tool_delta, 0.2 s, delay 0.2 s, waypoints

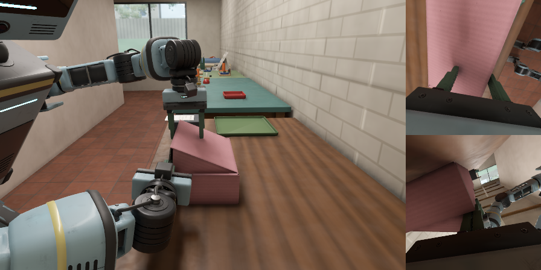R -82 267 568, 1 0 100, -99 -13 1, 2. L -45 231 692, 2 100 0, -100 2 0, 66. Base. Camera 358, 0 32 95, 100 1 0

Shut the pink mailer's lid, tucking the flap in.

R501504501499500499510 L499500506498501499495 B501500500
